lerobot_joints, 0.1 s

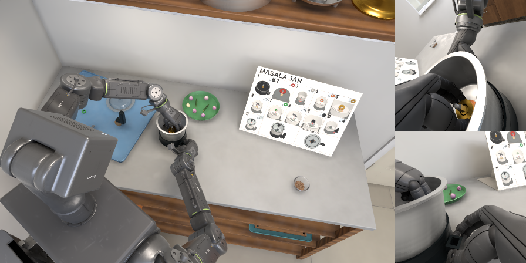R joints 29 5 -64 75 -11 -40 109, 524 131 24, 18 68 -71, 97 -25 0, 16, tips 12 23 104, 19 52 105, 5 52 105, -8 36 47, -18 35 43. L joints 68 44 -97 70 120 -46 -73, 542 208 53, 0 2 -100, -20 98 2, 24, tips 14 -21 105, 20 -59 105, 5 -57 105, -8 -35 47, -18 -34 43. Torso joints 797. Base. Camera 43 -269 1082, 45 31 -83, 62 -78 5
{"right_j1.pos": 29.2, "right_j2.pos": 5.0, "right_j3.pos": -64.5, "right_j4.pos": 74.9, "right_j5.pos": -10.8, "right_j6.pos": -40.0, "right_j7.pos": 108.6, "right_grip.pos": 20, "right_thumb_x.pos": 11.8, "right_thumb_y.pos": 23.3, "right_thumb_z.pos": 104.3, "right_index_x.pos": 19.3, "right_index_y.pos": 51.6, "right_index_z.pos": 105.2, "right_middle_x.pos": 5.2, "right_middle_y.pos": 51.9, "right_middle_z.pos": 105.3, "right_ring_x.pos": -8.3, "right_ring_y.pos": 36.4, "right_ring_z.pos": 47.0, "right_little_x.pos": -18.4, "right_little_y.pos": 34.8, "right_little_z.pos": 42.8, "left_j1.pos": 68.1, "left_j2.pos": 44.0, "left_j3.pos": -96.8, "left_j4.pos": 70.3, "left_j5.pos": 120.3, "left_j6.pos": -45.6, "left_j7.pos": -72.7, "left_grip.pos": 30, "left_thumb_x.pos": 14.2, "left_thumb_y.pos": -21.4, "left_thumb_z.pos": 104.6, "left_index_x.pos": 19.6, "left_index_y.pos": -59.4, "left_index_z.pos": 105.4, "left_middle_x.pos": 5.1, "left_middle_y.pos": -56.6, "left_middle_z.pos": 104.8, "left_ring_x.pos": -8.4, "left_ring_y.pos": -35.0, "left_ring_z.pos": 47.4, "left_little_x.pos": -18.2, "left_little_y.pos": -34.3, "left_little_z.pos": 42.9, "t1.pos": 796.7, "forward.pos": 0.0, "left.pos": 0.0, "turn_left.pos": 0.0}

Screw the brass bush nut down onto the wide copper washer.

{"right_j1.pos": 29.1, "right_j2.pos": 5.0, "right_j3.pos": -64.5, "right_j4.pos": 74.9, "right_j5.pos": -10.9, "right_j6.pos": -40.0, "right_j7.pos": 108.7, "right_grip.pos": 2, "right_thumb_x.pos": 14.6, "right_thumb_y.pos": 42.2, "right_thumb_z.pos": 98.4, "right_index_x.pos": 18.1, "right_index_y.pos": 42.6, "right_index_z.pos": 102.2, "right_middle_x.pos": 4.8, "right_middle_y.pos": 43.0, "right_middle_z.pos": 101.4, "right_ring_x.pos": -8.3, "right_ring_y.pos": 36.6, "right_ring_z.pos": 46.7, "right_little_x.pos": -18.1, "right_little_y.pos": 34.9, "right_little_z.pos": 42.9, "left_j1.pos": 67.3, "left_j2.pos": 35.0, "left_j3.pos": -93.0, "left_j4.pos": 53.8, "left_j5.pos": 124.5, "left_j6.pos": -67.8, "left_j7.pos": -100.7, "left_grip.pos": 11, "left_thumb_x.pos": 14.3, "left_thumb_y.pos": -43.4, "left_thumb_z.pos": 97.1, "left_index_x.pos": 18.5, "left_index_y.pos": -46.5, "left_index_z.pos": 102.3, "left_middle_x.pos": 4.6, "left_middle_y.pos": -48.1, "left_middle_z.pos": 101.8, "left_ring_x.pos": -8.5, "left_ring_y.pos": -35.1, "left_ring_z.pos": 47.2, "left_little_x.pos": -18.0, "left_little_y.pos": -34.8, "left_little_z.pos": 42.4, "t1.pos": 797.0, "forward.pos": 0.1, "left.pos": 0.1, "turn_left.pos": 0.0}
